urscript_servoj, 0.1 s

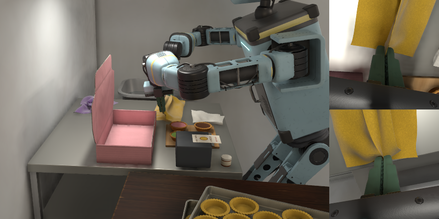R joints 102 52 -87 117 82 -83 -23, 437 -211 44, 1 8 -100, 100 -3 1, 1. L joints 104 20 -87 89 94 -84 -23, 473 20 54, -18 -18 -97, -98 5 17, 2. Torso joints 432. Base. Camera 460 1450 580, 0 -94 -35, -100 -1 3
servoj([1.7798, 0.9008, -1.5262, 2.0450, 1.4242, -1.4500, -0.3977]) # right
rq_move(252) # right
servoj([1.8104, 0.3407, -1.5142, 1.5591, 1.6390, -1.4581, -0.4082]) # left
rq_move(251) # left
set_torso([0.432])
set_base([0.000, 0.000, 0.0000])

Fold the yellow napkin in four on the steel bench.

servoj([1.7684, 0.8808, -1.5350, 2.0050, 1.4043, -1.4474, -0.3897]) # right
rq_move(255) # right
servoj([1.7901, 0.3034, -1.5157, 1.4515, 1.6589, -1.4752, -0.4859]) # left
rq_move(249) # left
